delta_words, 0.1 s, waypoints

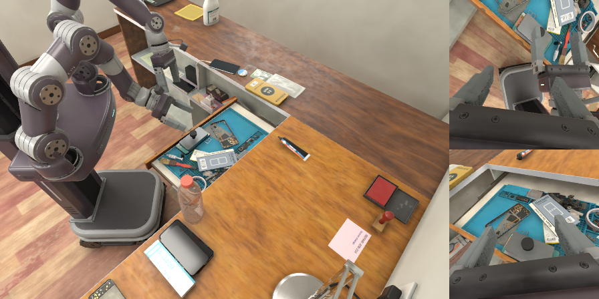R -146 745 728, 87 46 -16, -17 -3 -98, 94. L -207 667 838, 16 94 -31, -28 -25 -93, 94. Camera 889, 1 79 61, 100 -1 0

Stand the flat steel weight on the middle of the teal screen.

R up 5 away 2 tipaway 2 cw 1 tipleft 1 L down 8 near 1 tipaway 1
